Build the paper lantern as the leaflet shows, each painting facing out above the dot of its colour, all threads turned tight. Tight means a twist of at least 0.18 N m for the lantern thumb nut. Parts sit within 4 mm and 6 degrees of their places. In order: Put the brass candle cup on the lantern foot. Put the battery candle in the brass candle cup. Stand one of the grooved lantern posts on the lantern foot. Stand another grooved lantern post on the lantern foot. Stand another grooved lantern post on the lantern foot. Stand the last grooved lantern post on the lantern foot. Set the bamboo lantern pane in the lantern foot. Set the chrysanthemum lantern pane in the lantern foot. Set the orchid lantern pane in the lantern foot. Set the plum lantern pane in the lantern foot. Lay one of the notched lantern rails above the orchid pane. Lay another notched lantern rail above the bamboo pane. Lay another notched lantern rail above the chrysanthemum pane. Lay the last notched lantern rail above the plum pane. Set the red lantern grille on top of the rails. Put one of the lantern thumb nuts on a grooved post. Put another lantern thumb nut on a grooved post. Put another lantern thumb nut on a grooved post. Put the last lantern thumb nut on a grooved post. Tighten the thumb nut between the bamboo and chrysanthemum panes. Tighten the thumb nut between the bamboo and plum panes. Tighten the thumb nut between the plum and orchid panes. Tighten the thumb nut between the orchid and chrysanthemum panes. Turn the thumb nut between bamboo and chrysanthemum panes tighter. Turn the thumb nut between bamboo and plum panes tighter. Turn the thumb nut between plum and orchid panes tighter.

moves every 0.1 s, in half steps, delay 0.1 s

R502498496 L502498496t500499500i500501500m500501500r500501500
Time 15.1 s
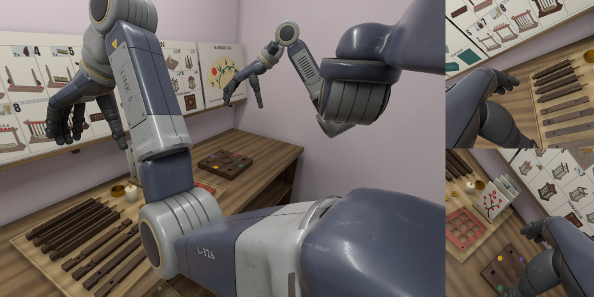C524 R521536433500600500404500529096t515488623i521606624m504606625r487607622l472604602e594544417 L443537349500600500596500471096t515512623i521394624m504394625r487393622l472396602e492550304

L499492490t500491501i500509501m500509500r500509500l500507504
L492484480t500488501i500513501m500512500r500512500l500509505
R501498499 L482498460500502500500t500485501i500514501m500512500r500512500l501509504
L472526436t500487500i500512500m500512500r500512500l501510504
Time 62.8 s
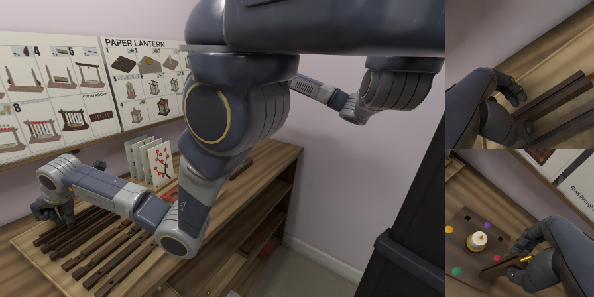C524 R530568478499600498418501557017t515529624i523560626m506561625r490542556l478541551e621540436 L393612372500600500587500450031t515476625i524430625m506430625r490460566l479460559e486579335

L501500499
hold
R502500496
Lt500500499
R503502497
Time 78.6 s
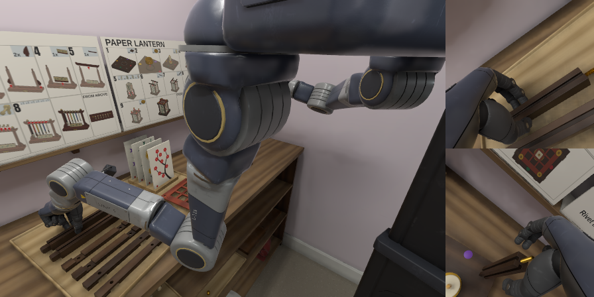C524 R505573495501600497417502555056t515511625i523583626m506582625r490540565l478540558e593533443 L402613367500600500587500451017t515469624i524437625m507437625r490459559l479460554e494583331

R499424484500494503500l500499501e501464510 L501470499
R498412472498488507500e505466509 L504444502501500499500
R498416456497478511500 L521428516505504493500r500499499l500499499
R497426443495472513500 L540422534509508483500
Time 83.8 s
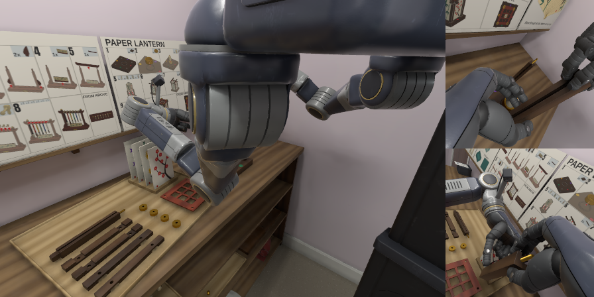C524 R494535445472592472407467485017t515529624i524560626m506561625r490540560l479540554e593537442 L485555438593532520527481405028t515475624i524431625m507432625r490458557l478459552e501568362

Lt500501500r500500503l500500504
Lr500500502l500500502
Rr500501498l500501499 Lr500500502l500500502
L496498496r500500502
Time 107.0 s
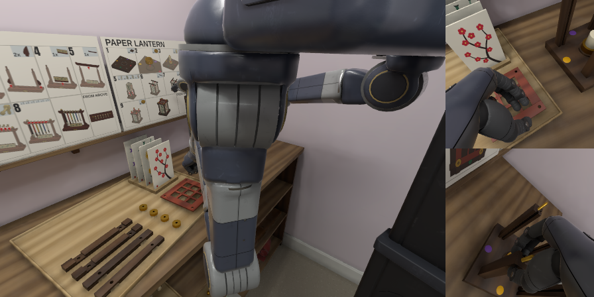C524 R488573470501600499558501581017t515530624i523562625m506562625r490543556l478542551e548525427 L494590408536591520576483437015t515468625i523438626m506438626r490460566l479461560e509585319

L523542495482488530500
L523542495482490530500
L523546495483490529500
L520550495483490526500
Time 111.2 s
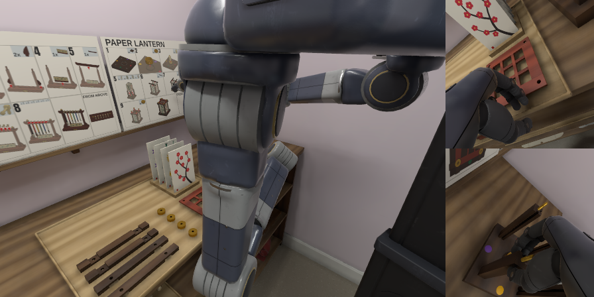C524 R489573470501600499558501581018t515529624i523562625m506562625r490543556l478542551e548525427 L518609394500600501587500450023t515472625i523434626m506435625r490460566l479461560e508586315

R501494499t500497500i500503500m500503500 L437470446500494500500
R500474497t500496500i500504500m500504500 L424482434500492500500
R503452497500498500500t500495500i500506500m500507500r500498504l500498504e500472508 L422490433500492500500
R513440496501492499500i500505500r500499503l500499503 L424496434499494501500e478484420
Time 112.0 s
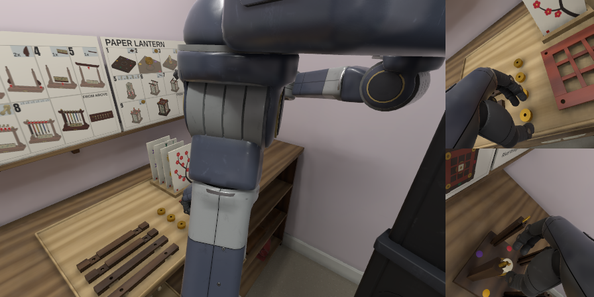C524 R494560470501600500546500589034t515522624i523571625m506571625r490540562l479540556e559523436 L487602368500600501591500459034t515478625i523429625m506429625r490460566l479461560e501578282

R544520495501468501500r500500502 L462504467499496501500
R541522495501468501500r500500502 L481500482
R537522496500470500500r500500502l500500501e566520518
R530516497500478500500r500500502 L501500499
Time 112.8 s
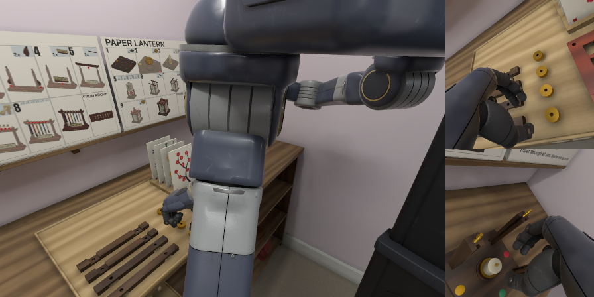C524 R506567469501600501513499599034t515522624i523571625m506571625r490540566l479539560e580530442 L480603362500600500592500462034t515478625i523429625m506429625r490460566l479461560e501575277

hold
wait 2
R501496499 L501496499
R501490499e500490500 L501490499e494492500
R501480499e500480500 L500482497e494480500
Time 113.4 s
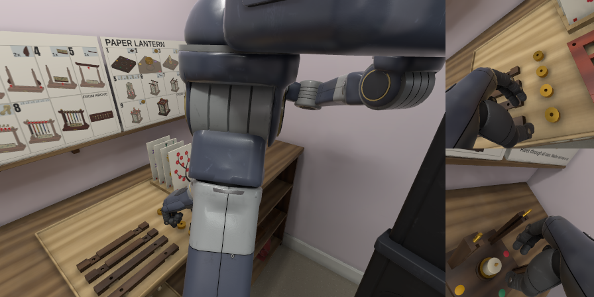C524 R506567469501600501513499599034t515522624i523571625m506571625r490540566l479539560e580530442 L480602363500600500592500462034t515478625i523429625m506429625r490460566l479461560e501575277

R501472499e500472500 L500474497e499472499
R500464497e500466500 L501466499e500466500
R500456497e500458500 L501456499e501460501
R501450499e499454501 L501450499e501460504
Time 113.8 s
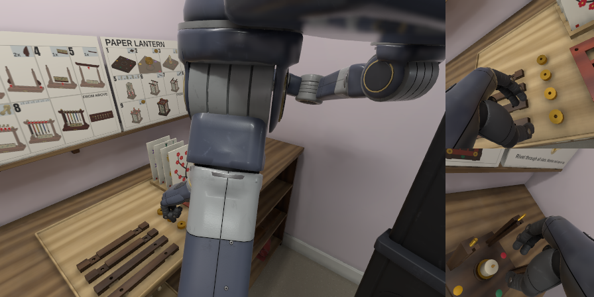C524 R506561469500600501513499599034t515522624i523571625m506571625r490540566l479539560e580524442 L480597362500600500592500462034t515478625i523429625m506429625r490460566l479461560e501569277

R501446499e499454501 L501446499e503462506
R501452499e500456500 L501452499e501462504
R501458499e500460500 L501458499e501460501
R501460499e500460500 L501460499e501460501
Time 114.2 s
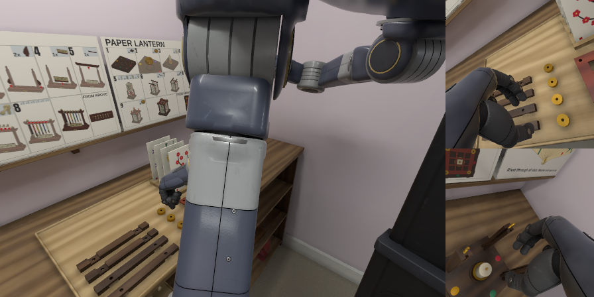C524 R506550469501600501513499599034t515522624i523571625m506571625r490540566l479539560e580514442 L480586362500600500592500462034t515478625i523429625m506429625r490460566l479461560e501560277

R501458499e500458500 L501458499e501460501
R501456499e500458500 L501458499e501460501
R501458499e500460500 L501460499e500460500
R501458499e500460500 L501458499e501460501
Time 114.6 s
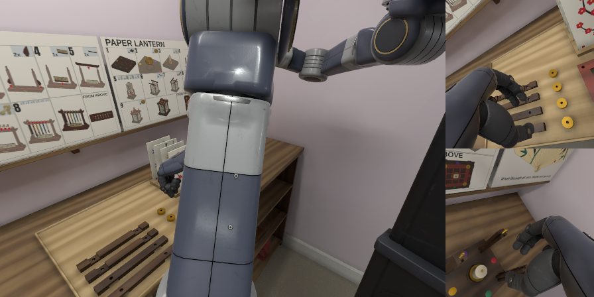C524 R506541469501600501513499599034t515522624i523571625m506571625r490540566l479539560e580505442 L480577362500600500592500462034t515478625i523429625m506429625r490460566l479461560e501551277

R503458497e500460500 L501460499e500460500
R503456497e500458500 L501458499e501460501
R500460497e500460500 L501460499e500460500
R500458497e499460499 L501458499e501460501
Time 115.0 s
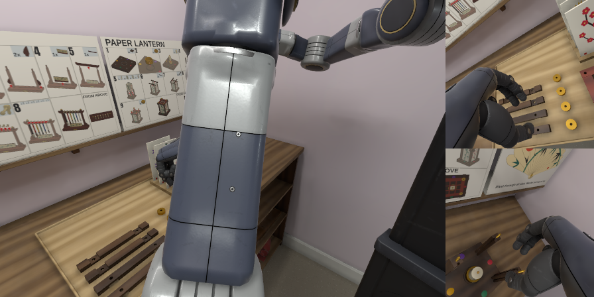C524 R506532469501600501513499599034t515522624i523571625m506571625r490540566l479539560e580496442 L480568362500600500592500462034t515478625i523429625m506429625r490460566l479461560e501542277

R501456499e500458500 L501458499e501460501
R501456499e500458500 L501456499e500460503
R501458499e500458500 L501458499e499460501
R501460499e500460500 L501460499e500460500
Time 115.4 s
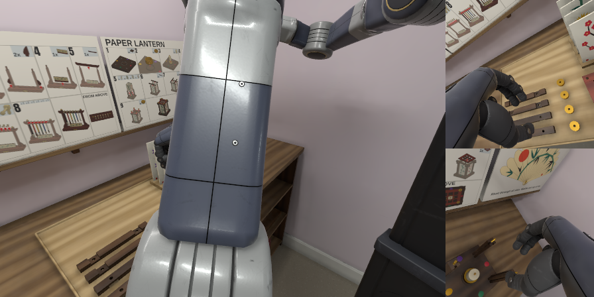C524 R506523469501600501513499599034t515522624i523571625m506571625r490540566l479539560e580487442 L480558362500600500592500462034t515478625i523429625m506429625r490460566l479461560e501533277

R501458499e500460500 L501458499e501460501
R503458497e500458500 L501458499e501460501
R503456497e500458500 L501458499e501460501
R501458499e500460500 L500460497e500460500
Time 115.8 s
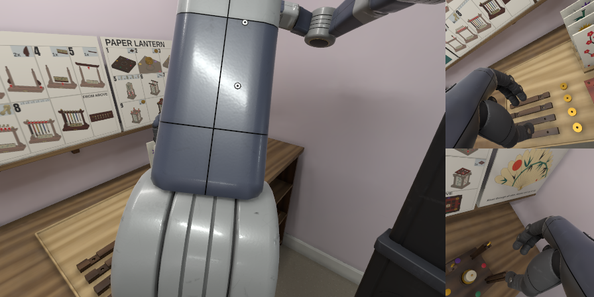C524 R506514469501600501513499599034t515522624i523571625m506571625r490540566l479539560e580478442 L480549363500600500592500462034t515478625i523429625m506429625r490460566l479461560e501524277

R500458497e499460499 L501458499e500460500
R500462497e499460499 L501462499e500458500
R501470499e501464499 L501470499e499456496
R501480499e501476499 L501480499e500470497
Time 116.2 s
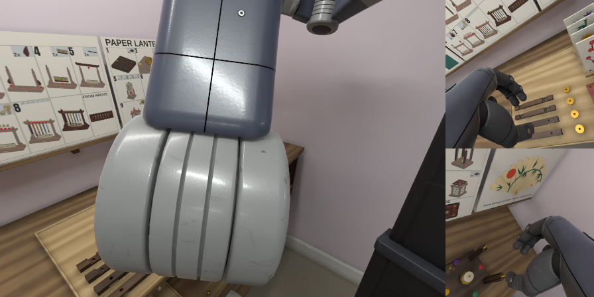C524 R506505469501600501513499599034t515522624i523571625m506571625r490540566l479539560e580469442 L480541363500600500592500462034t515478625i523429625m506429625r490460566l479461560e501515277

R503488497e500488500 L503488497e500488500
hold
hold
hold
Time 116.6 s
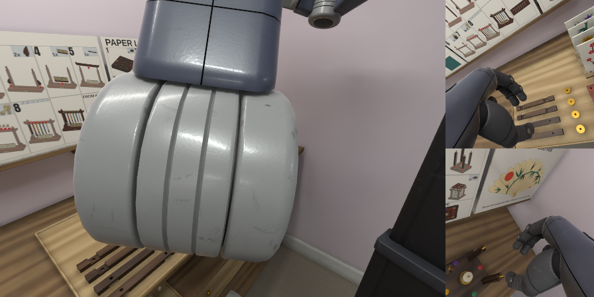C524 R506502469501600501513499599034t515522624i523571625m506571625r490540566l479539560e580465442 L480538362500600500592500462034t515478625i523429625m506429625r490460566l479461560e500510276

R501498499
hold
B500499502
B499496508
L501500499 B499492518
B498488528
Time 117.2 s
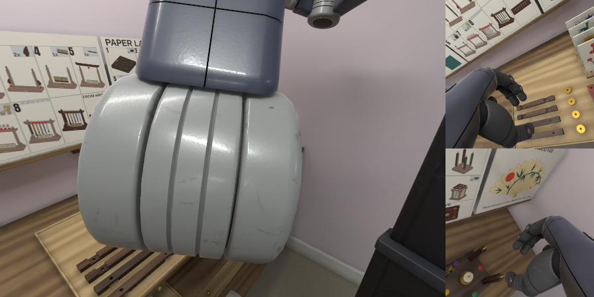C524 R505502468501600501512499599034t515522624i523571625m506571625r490540566l479539560e580465443 L480538362500600500593500462034t515478625i523429625m506429625r490460566l479461560e502510276

B498484536
B497480544
B497476552
B497473560
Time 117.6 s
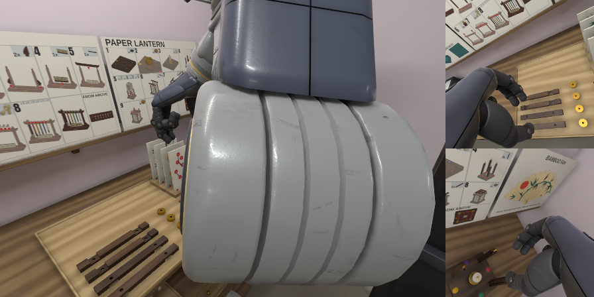C524 R496502464500600501501499600034t515522624i523571625m506571625r490540566l479539560e573465447 L483538356500600500596500473034t515478625i523429625m506429625r490460566l479461560e513510273

B497471566
B496469571
B496467574
B496465577
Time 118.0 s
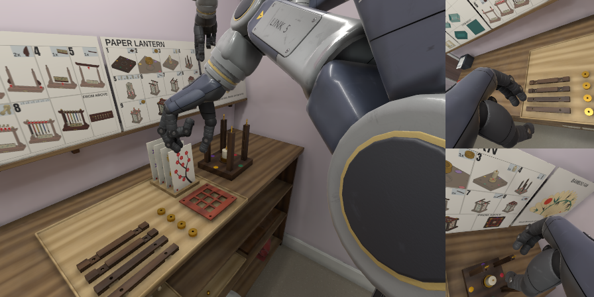C524 R482502455500600501482499598034t515522624i523571625m506571625r490540566l479539560e560465452 L490538346500600500600500492034t515478625i523429625m506429625r490460566l479461560e536510270

L503498500 B497464580
B497464581
B496465580
B496465578
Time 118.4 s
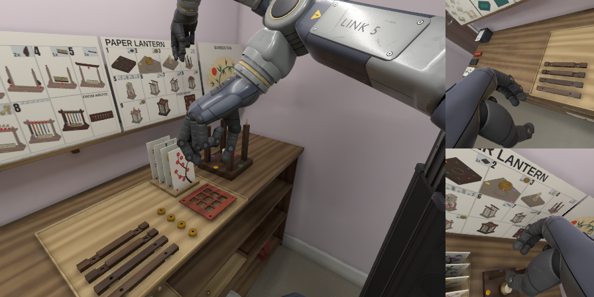C524 R467502439500600502458499591034t515522624i523571625m506571625r490540566l479539560e544465456 L501538335500600500599500516034t515478625i523429625m506429625r490460566l479461560e564510273

B497466575
B497468572
B497470567
B497473561
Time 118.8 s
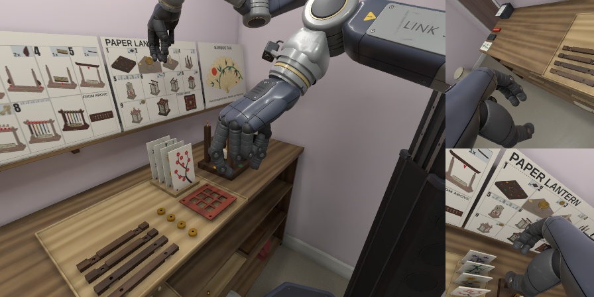C524 R456502422499600501439499579034t515522624i523571625m506571625r490540566l479539560e527465455 L513538328500600500592500539034t515478625i523429625m506429625r490460566l479461560e589510282

B497476554
B497479547
B497483539
B498487530
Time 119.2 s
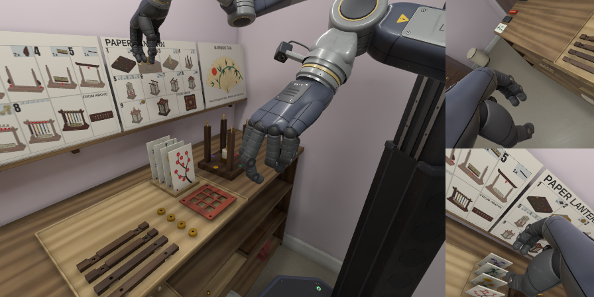C524 R451502408499600501426499567034t515522624i523571625m506571625r490540566l479539560e515465453 L523538325500600500584500554034t515478625i523429625m506429625r490460566l479461560e605510293

B499491521
B499495512
hold
hold
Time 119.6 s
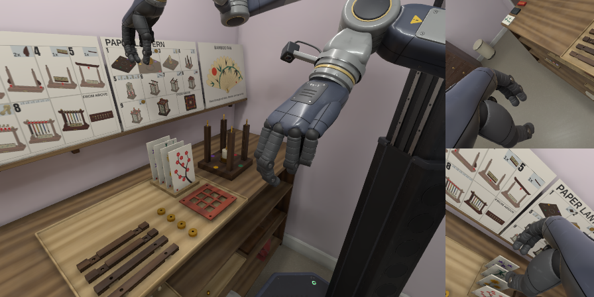C524 R450502402499600501422499562034t515522624i523571625m506571625r490540566l479539560e511465451 L528538324500600500580500559034t515478625i523429625m506429625r490460566l479461560e612510297

hold
hold
hold
hold
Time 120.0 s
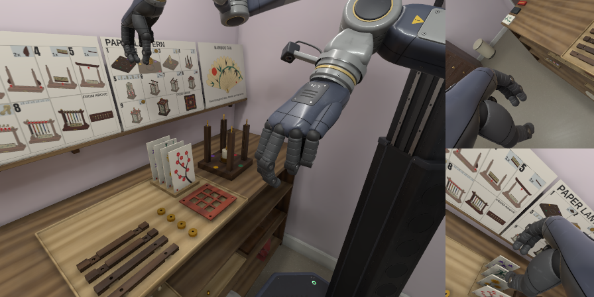C524 R450502401499600501422499562034t515522624i523571625m506571625r490540566l479539560e511465451 L528538324500600500580500559034t515478625i523429625m506429625r490460566l479461560e612510297

R502510514501500499500t500507500i500493500m500495500
R503526527503500494500t500510500i500490500
R504554540505500490500t500505500i500495500m500495500
R503576551506500489500t500504500i500496500m500495500
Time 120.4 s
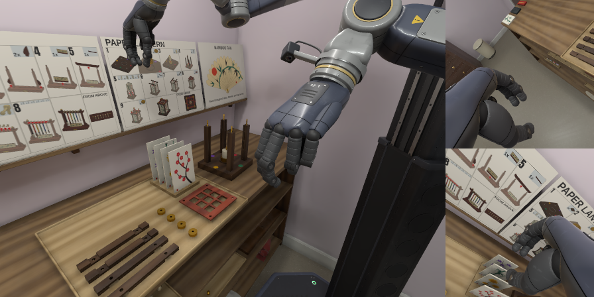C524 R450505404501600502422499562024t515528624i523566626m506567625r490540566l479539560e512467452 L528538324500600500581500559034t515478625i523429625m506429625r490460566l479461560e612510297

R503586557508500488500t500501500i501500500m500498500e520530522
R503588554509498489500t500504499i500497499m500499499r500500499l500500499e519528518
R503588554508498490500t500502500i500499500m500498500r499500500l500500499e518528514
R503588551506500489500t500505498i499497499m500497499r500500499e517528509
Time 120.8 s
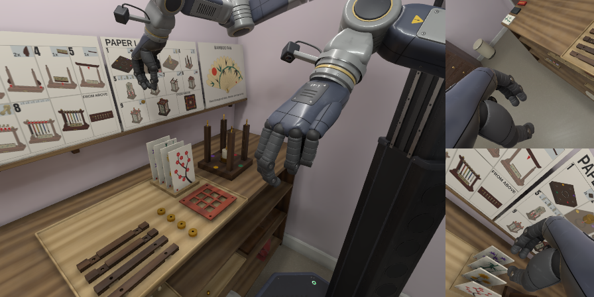C524 R451526417511599509421503561016t515532624i524562625m506564625r490540566l479539559e517475458 L528538324500600500581500559034t515478625i523429625m506429625r490460566l479461560e612510297

R503588551506500489500t501510497i499495499m500494499r500500497l500501498e515530502
R504590548508500490500t500498500i500501500m500501500r500500501l500500501e514528498
R504590548508500490500t500501500i501500500m500499500r500500501l500500501e510524493
R504590548508498490500t499494502i501503501m500502501r500500502e509526486
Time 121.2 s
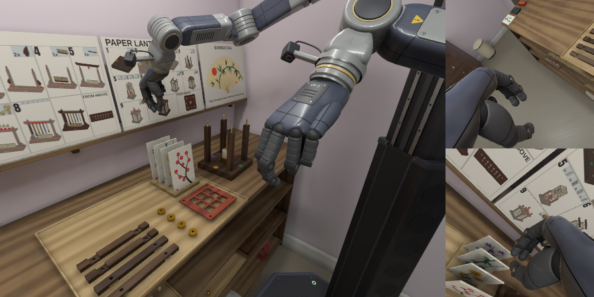C524 R451544427519597513422507562006t516538622i523559624m506560624r490540564l479539558e520480458 L528538324500600500580500559034t515478625i523429625m506429625r490460566l479461560e612510297

R504588543506498492500e507526480
R504582534505500493500
R503566519
R503548506
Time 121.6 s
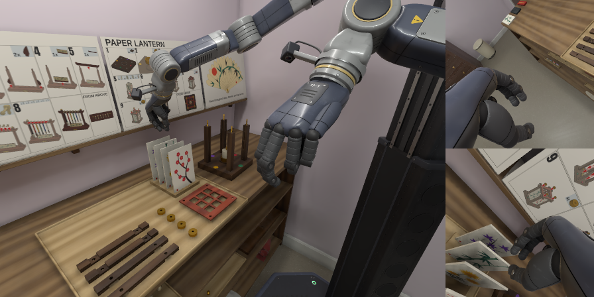C524 R452563437526595518422510562014t515533624i524561625m506561625r490540566l478539559e521485454 L528538324500600500580500559034t515478625i523429625m506429625r490460566l479461560e612510297

R503526500
hold
hold
hold
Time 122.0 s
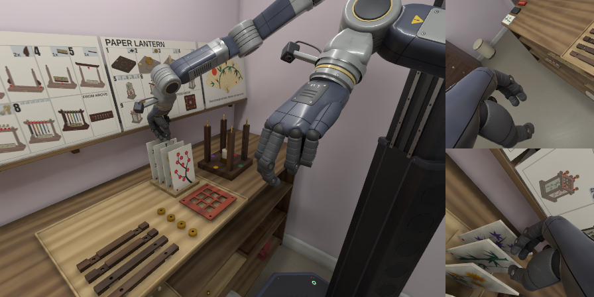C524 R452570437526595518422510562014t515532624i524561625m506561625r490540566l478539559e522488451 L528538324500600500581500559034t515478625i523429625m506429625r490460566l479461560e612510297

hold
Re505512493
Re515526489
Re519532485
R501498499e521532481
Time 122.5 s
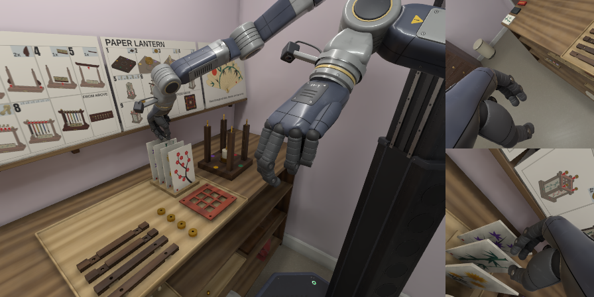C524 R452570437526595518422510562014t515532624i524561625m506561625r490540566l478539559e524490450 L528538324500600500580500559034t515478625i523429625m506429625r490460566l479461560e612510297

Re518530478
Re518528478
Re518526475
Re517524474
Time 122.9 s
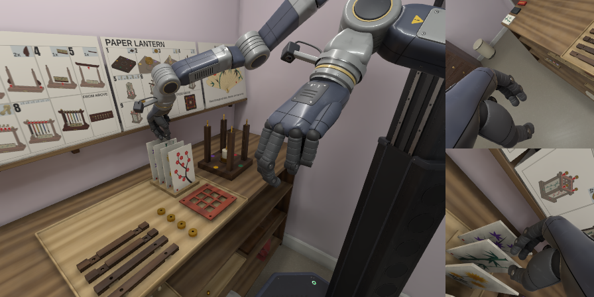C524 R452570437526595518422510562014t515532624i524561625m506561625r490540566l478539559e529499445 L528538324500600500580500559034t515478625i523429625m506429625r490460566l479461560e612510297

Re515522472
Re514520471
Re514518471
Re513516469
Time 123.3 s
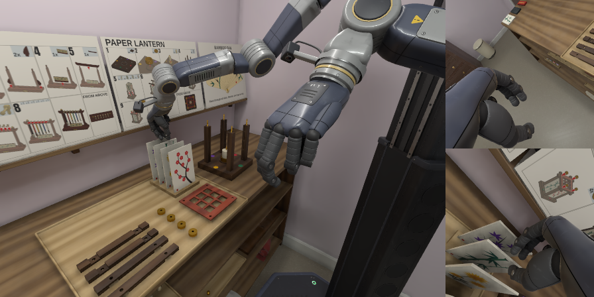C524 R452570437526595518422510562014t515532624i524561625m506561625r490540566l478539559e532502441 L528538324500600500580500559034t515478625i523429625m506429625r490460566l479461560e612510297

Re511514468
Re509512468
Re509510468
Re507508469
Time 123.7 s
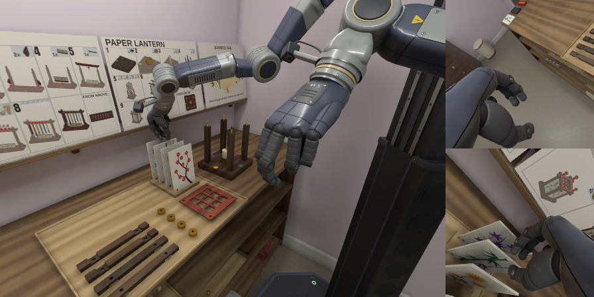C524 R452570437526595518422510562014t515532624i524561625m506561625r490540566l478539559e535506434 L528538324500600500580500559034t515478625i523429625m506429625r490460566l479461560e612510297

Re506506468
Re504504466
Re503502468
hold
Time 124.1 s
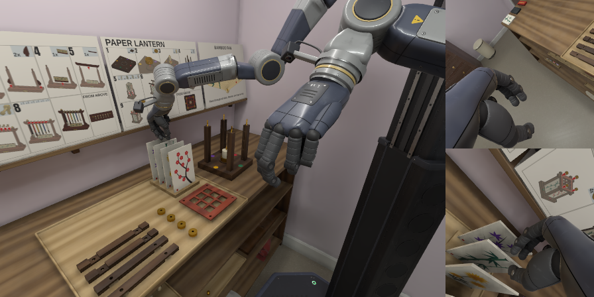C524 R452570437526595518422510562014t515532624i524561625m506561625r490540566l478539559e537507427 L528538324500600500580500559034t515478625i523429625m506429625r490460566l479461560e612510297

hold
hold
R501510501501498501500
R503520503
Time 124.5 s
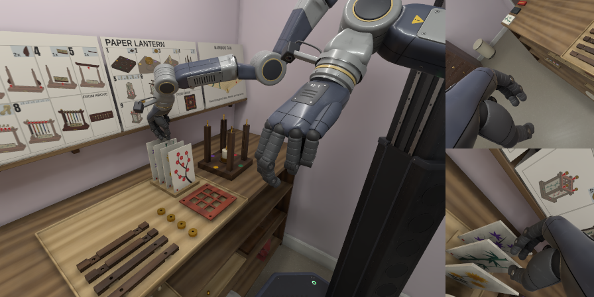C524 R452570437526595518422510562014t515532624i524561625m506561625r490540566l478539559e537507425 L528538324500600500580500559034t515478625i523429625m506429625r490460566l479461560e612510297

R504524502
R503524500
R501520501
R501514501
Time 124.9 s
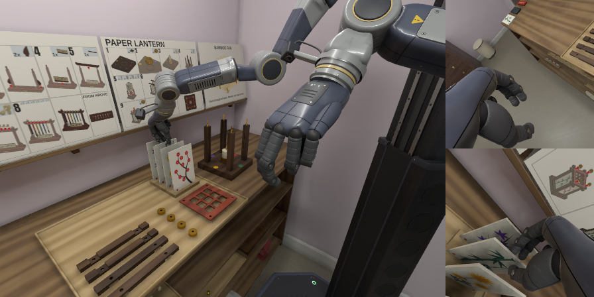C524 R452575438526595519422509561014t515532624i524561625m506561625r490540566l478539559e537507425 L528538324500600500580500559034t515478625i523429625m506429625r490460566l479461560e612510297

hold
R503502500
hold
hold
